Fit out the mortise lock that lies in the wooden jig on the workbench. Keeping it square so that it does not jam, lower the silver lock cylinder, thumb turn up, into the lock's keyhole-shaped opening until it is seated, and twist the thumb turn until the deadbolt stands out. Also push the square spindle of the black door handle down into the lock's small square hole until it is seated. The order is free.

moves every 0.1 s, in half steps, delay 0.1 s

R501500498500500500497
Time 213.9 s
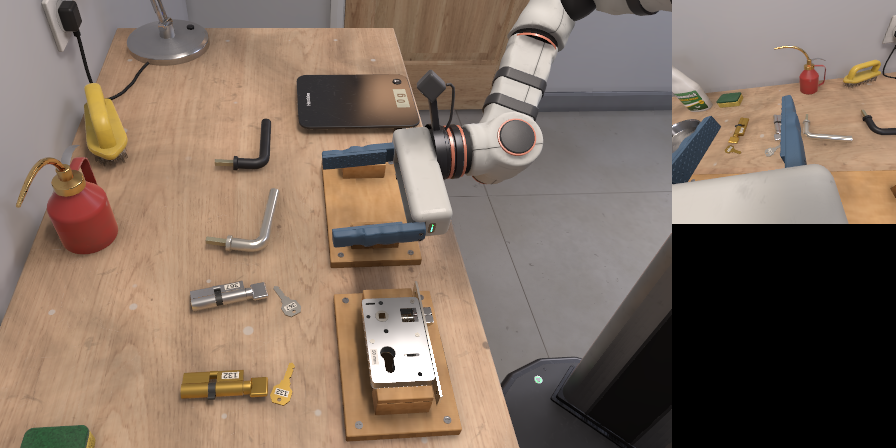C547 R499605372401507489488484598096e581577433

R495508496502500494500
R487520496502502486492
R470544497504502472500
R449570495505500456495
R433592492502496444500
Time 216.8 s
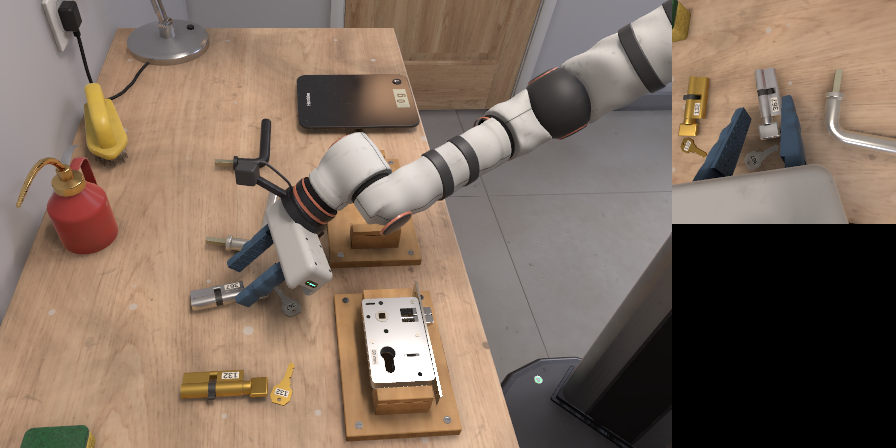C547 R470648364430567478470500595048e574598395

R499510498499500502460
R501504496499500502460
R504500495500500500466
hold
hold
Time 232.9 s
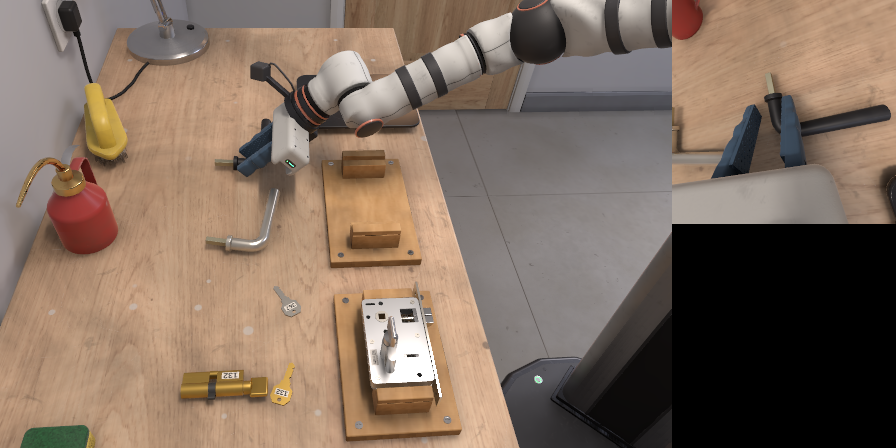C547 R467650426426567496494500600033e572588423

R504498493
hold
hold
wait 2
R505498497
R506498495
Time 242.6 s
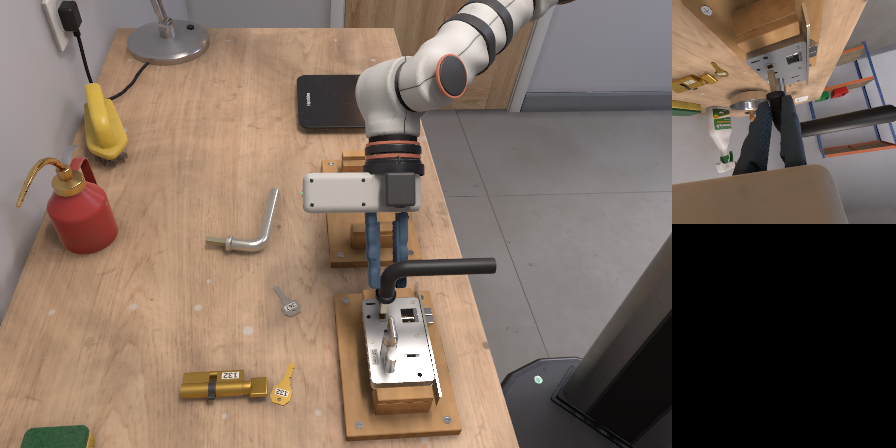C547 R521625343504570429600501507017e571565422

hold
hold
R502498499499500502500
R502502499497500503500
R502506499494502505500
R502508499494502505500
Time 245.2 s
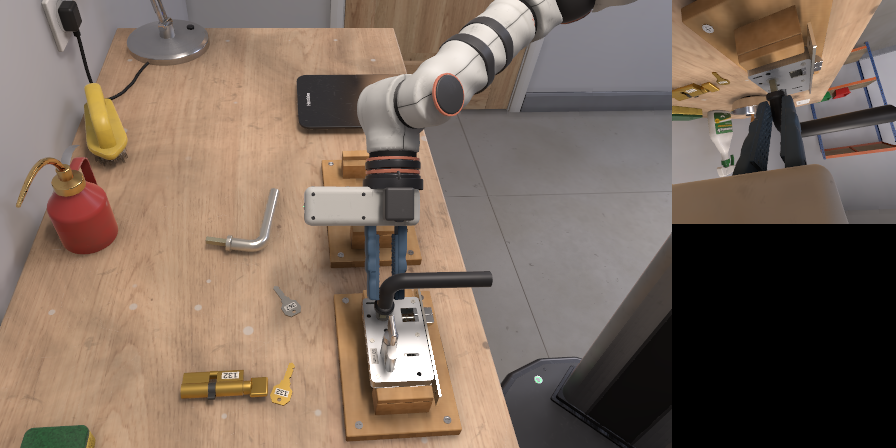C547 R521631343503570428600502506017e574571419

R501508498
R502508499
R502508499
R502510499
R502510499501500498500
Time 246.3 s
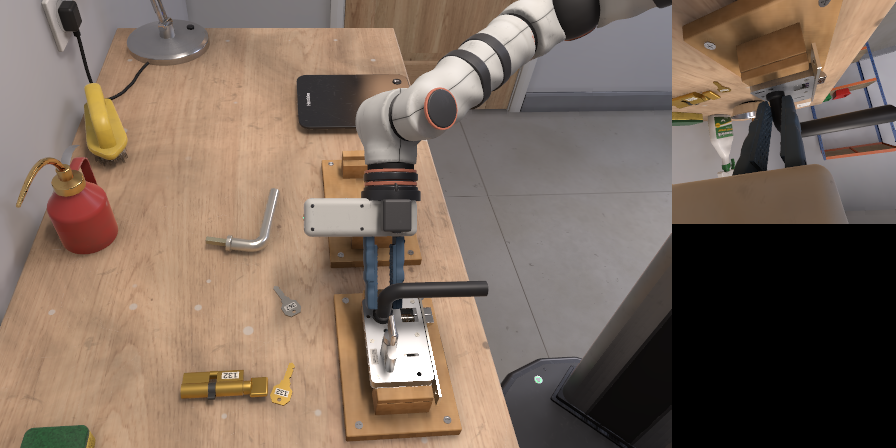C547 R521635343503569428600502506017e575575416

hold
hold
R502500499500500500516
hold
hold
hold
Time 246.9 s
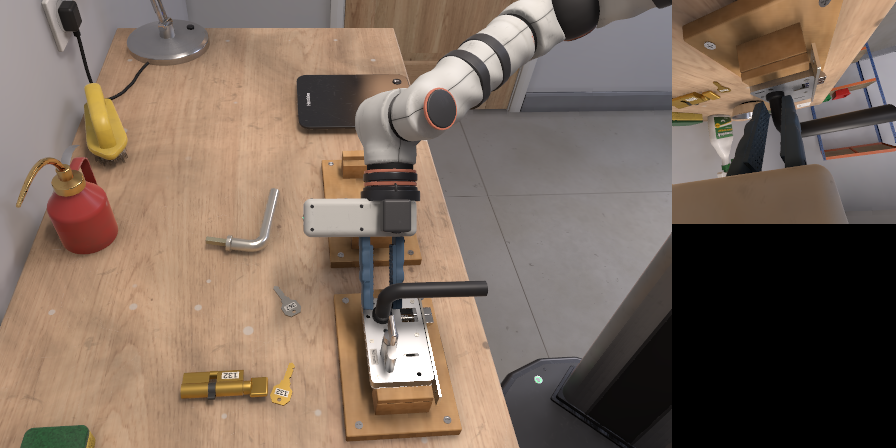C547 R521635343503569428600502507032e575575416

hold
R502500501
R503498503
R504492507
R504484516
R501476523503496503500
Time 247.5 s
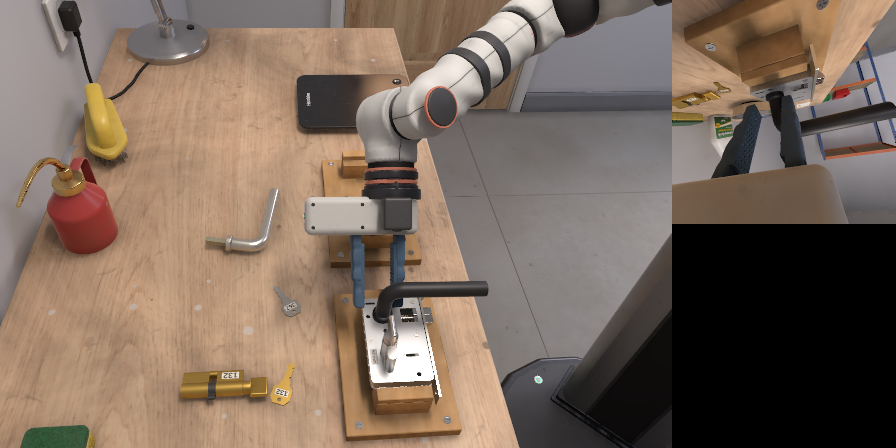C547 R521635344503569428600502507033e575573418

R499470531506492508500
R493470536512482514500
R487472536520472523500
R483476528526462531500
R479480521529454536500
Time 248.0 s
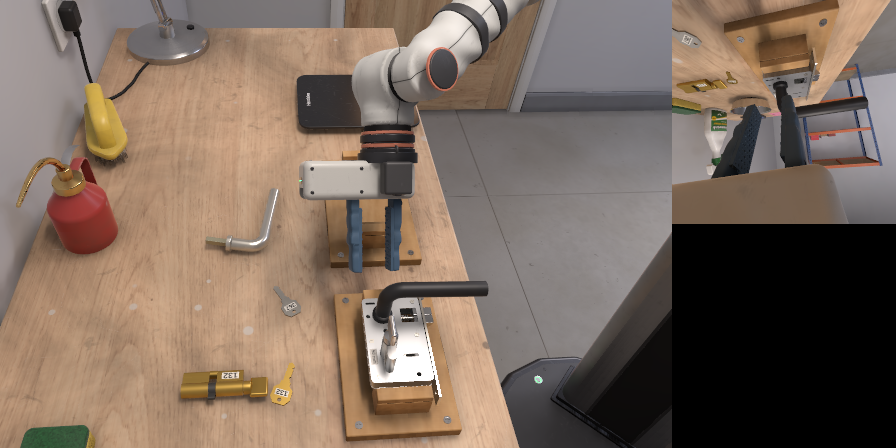C547 R519627353504576436597512520033e570560424

R476480509529448540500
R478480497531448543503
R479476487531448543503
R482474476531448543500
R486472464533446542500
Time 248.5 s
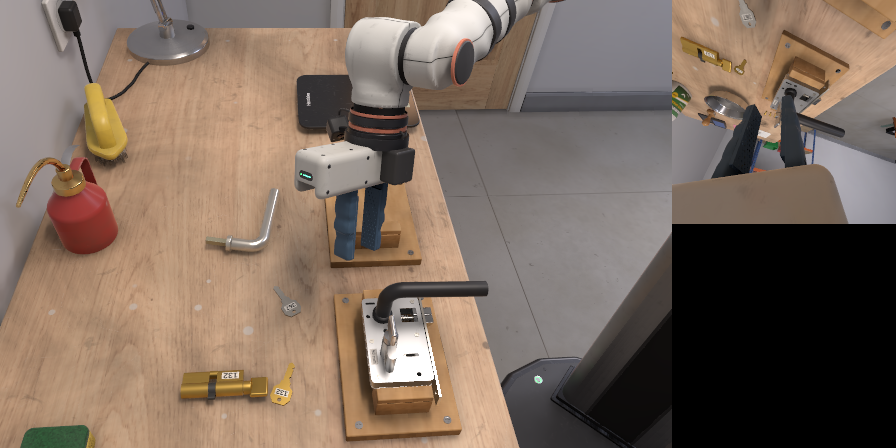C547 R513622354496592460567532567035e569566418

R494474452536446534500
R507480442535446521500
R523490438534446506500
R535506442532452491500
R539518454528460484500
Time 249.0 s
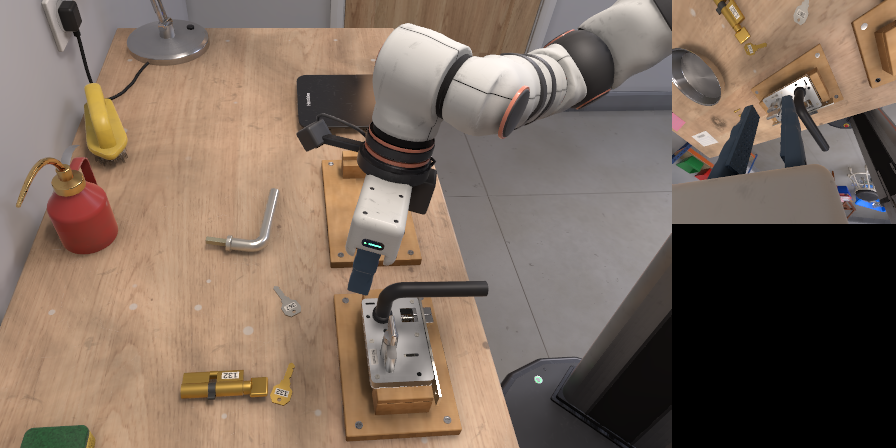C547 R512616342486598485515517597036e573584387

R534524471519472485500
R524524489512484489500
R513520498
R506510500501498498500
R504504499
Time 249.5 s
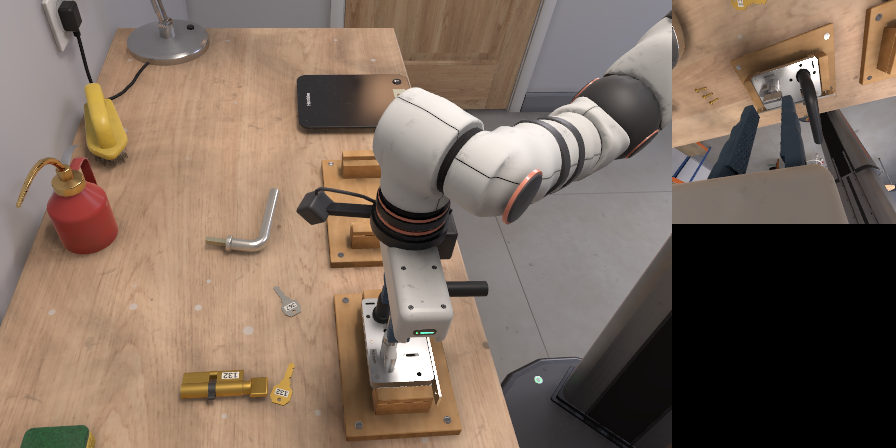C547 R519621334500600500493500600036e576583369

R502500499
hold
hold
hold
R502506501
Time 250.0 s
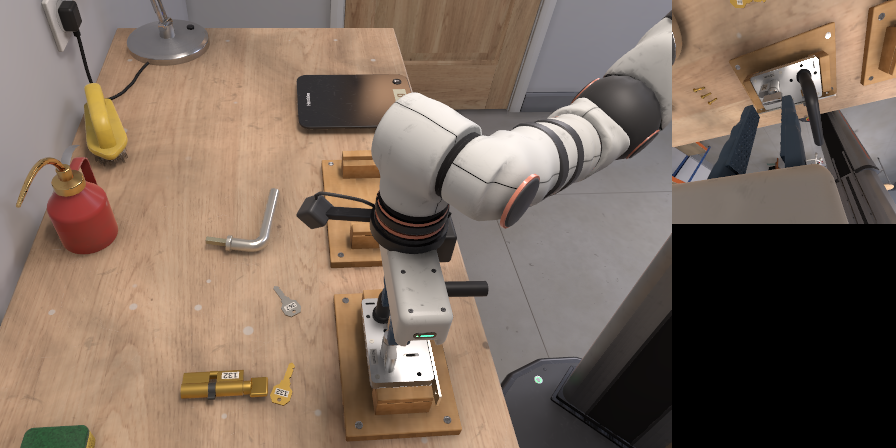C547 R519622334500600500493501600036e576583369

R502514501
R502520499
R502524499
R502520501
R502512501502500501493
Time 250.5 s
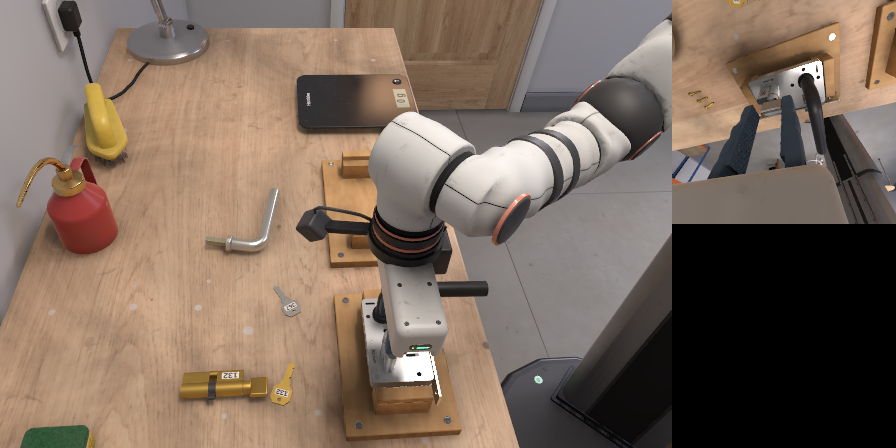C547 R519627334500600500493501600036e577584368

R503506497
R502500492500500500464
hold
R503498497
hold
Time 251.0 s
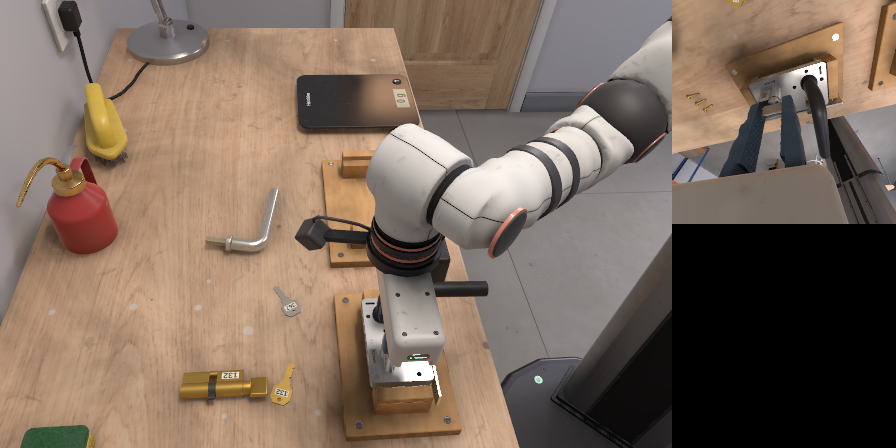C547 R519629333501600500493500600027e577584367

R504498499499504502500
R506498500499522502500
R509498499500544500500
R509498497500570500500
R512498495499590502500
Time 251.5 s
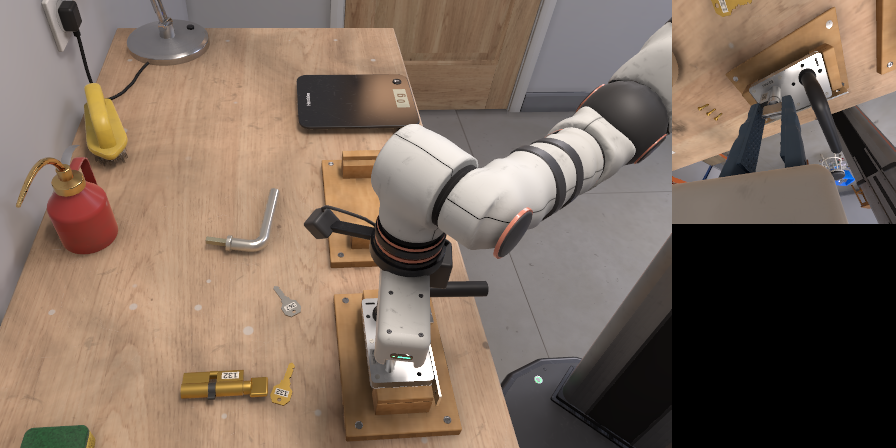C547 R520629333500600501517499599027e577584367

R512498493499598502500
R512498493499600502500
R511498491500600500500
R509498490500602500500
R506498487500602500500
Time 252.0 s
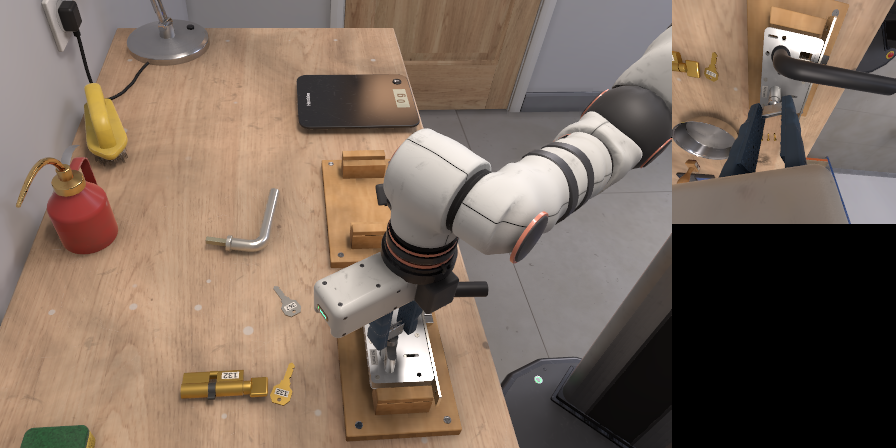C547 R522629331501600500590500544027e579585367

R504498487501600502500
R502498488502600501500
R499498489500600500500
R497498489500600500500
R495498490502602501500
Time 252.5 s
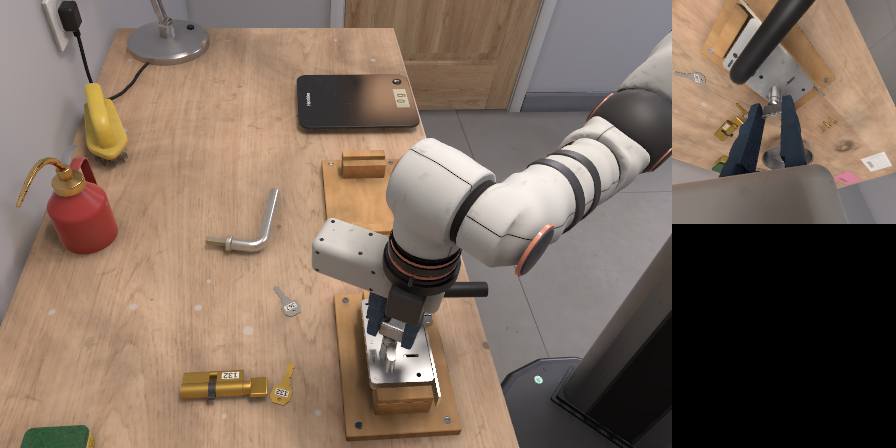C547 R522629328500600500587500451027e579584364

R494498492502602501500
R494498494500600500500
R490498497500600500500
R490498499500600500500
R491498501500600500500
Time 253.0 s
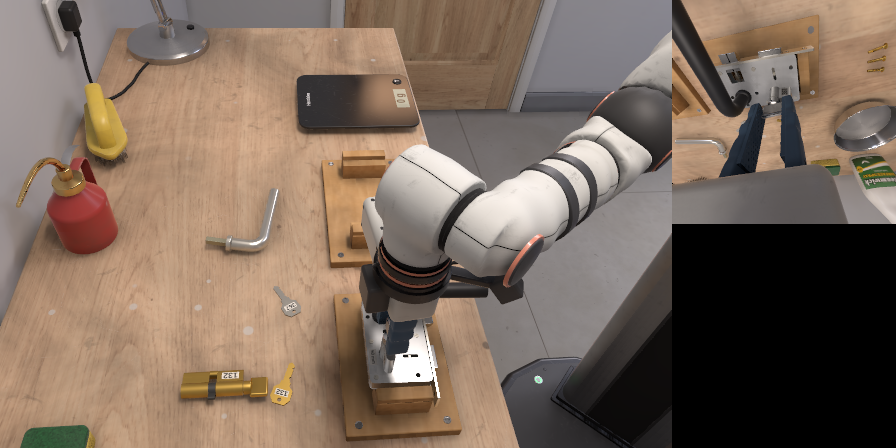C547 R520629326500600500510500400027e578582361

R491498503500600500500
R492498506500602500500
R494498506500598500500
R496498507501580498500
R498498506501556498500
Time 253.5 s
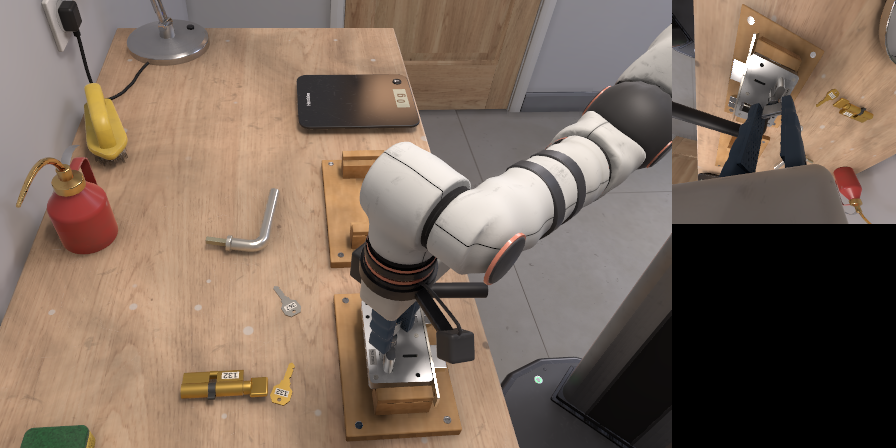C547 R517629327500600500426500433027e576580361

R501498502500530500500
R504498501
hold
hold
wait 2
R506498502
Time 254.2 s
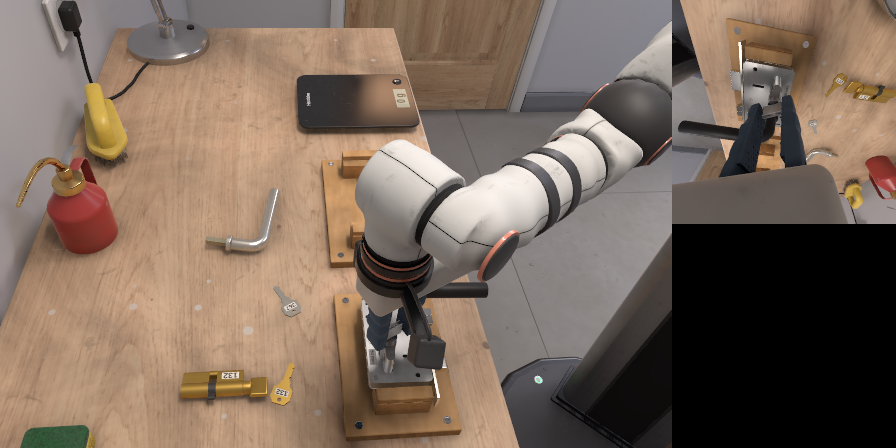C547 R516629328500600500414500448027e575580361

hold
hold
R504498501500500500511
hold
hold
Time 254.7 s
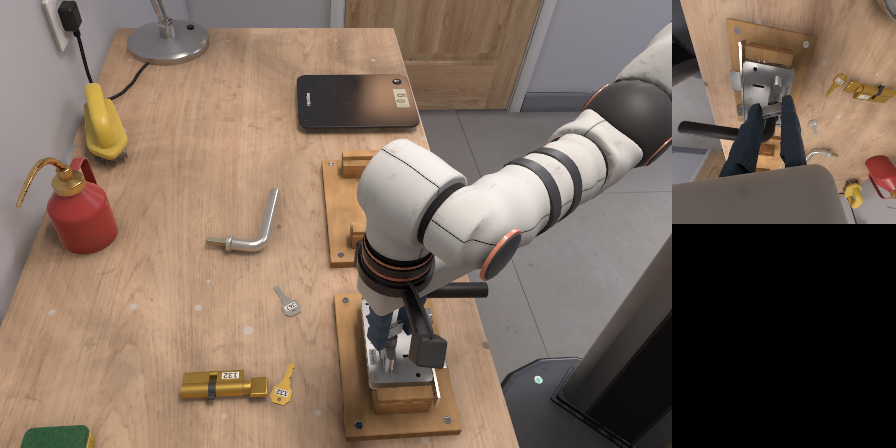C547 R516629328500600500415499448033e576580362

hold
hold
R502496499
R501494498
R501484498
R499472498500500500506
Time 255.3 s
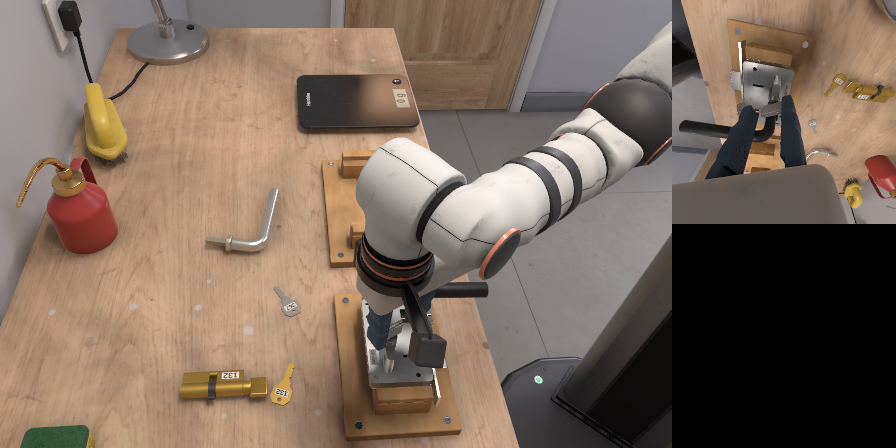C547 R516628328500600500415500448038e575580361

R501456498496500505500
R502446501492500512517
R505442504490500520500
R509440505486500525511
R511442505483500528500
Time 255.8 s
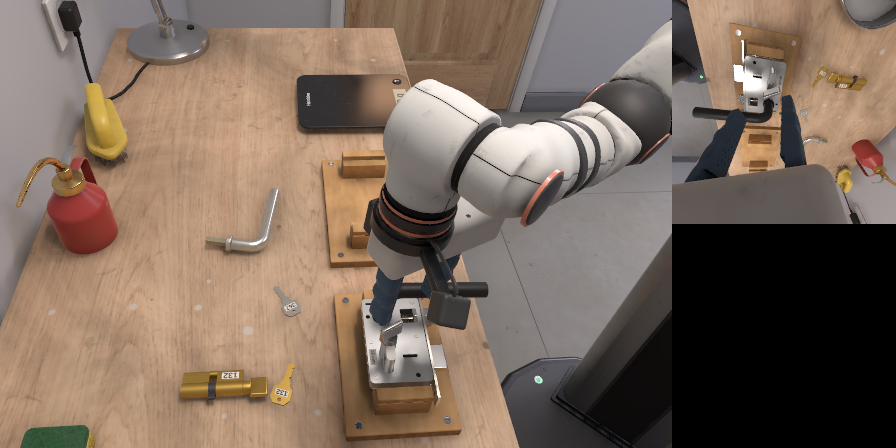C547 R516615328489599494415487449060e576582365

R510448503485500527503
R508460502490500520500
R506474500492500512500
R504488499
R502496501499500502500
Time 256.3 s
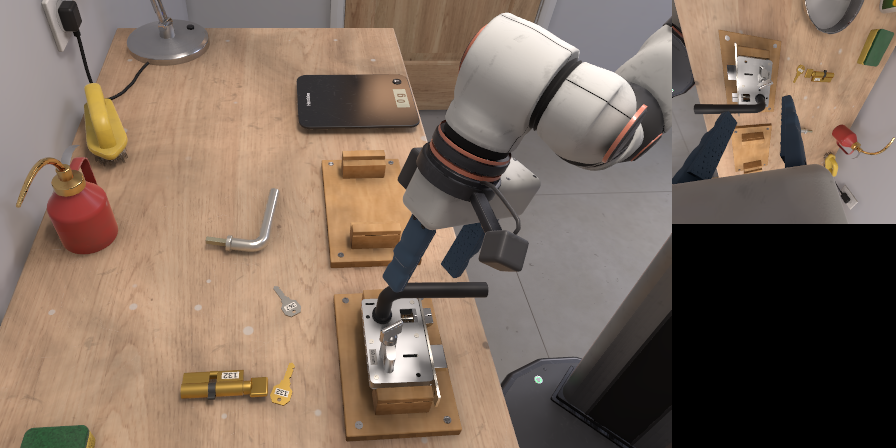C547 R518604329471594483419466451070e580588372

hold
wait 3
R502500499
R501500498
hold
hold
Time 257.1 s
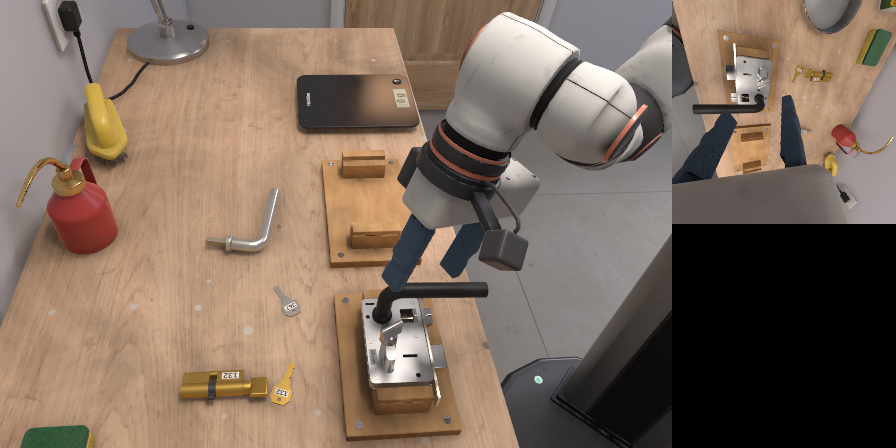C547 R517604329471594483419466451070e580588373

hold
hold
hold
hold
hold
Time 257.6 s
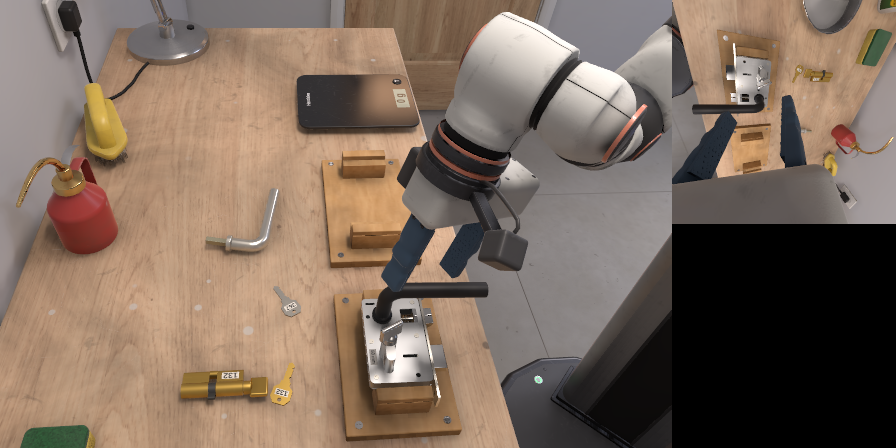C547 R517604329471594483419466451070e580588373

hold
hold
hold
hold
hold
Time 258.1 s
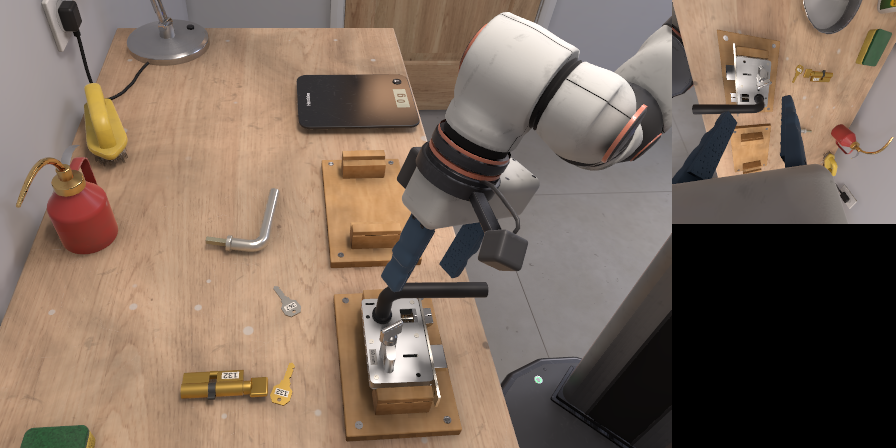C547 R517604329471594483419466451070e580588373

done
